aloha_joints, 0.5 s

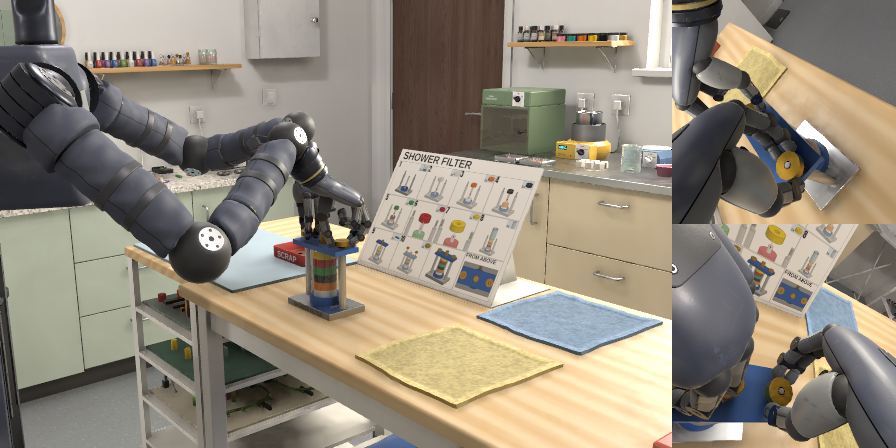R joints 44 15 -46 101 17 -93 44, 577 -47 1002, 0 1 -100, 100 7 0, 25, tips 14 26 124, 24 65 124, 6 67 124, -10 41 60, -21 40 54. L joints 54 29 -53 93 78 -75 -32, 529 52 1001, 0 0 -100, -15 99 0, 25, tips 16 -27 124, 24 -67 125, 6 -67 125, -9 -41 60, -21 -40 54. Torso joints 784. Base. Camera 290 -1450 1370, 19 96 -23, 98 -20 -2
[0.942, 0.506, -0.928, 1.618, 1.361, -1.308, -0.559, 0.26, 0.016, -0.027, 0.124, 0.024, -0.067, 0.125, 0.006, -0.067, 0.125, -0.009, -0.041, 0.060, -0.021, -0.040, 0.054, 0.767, 0.256, -0.796, 1.755, 0.305, -1.615, 0.768, 0.26, 0.014, 0.026, 0.124, 0.024, 0.065, 0.124, 0.006, 0.067, 0.124, -0.010, 0.041, 0.060, -0.021, 0.040, 0.054, 0.784, 0.000, 0.000, 0.000]

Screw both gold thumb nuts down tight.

[0.946, 0.502, -0.925, 1.603, 1.384, -1.319, -0.607, 0.29, 0.016, -0.027, 0.124, 0.024, -0.069, 0.125, 0.006, -0.069, 0.125, -0.009, -0.041, 0.061, -0.021, -0.040, 0.056, 0.772, 0.244, -0.806, 1.748, 0.273, -1.639, 0.796, 0.26, 0.015, 0.027, 0.124, 0.024, 0.066, 0.124, 0.006, 0.067, 0.124, -0.010, 0.040, 0.061, -0.021, 0.040, 0.055, 0.784, 0.000, 0.000, 0.000]
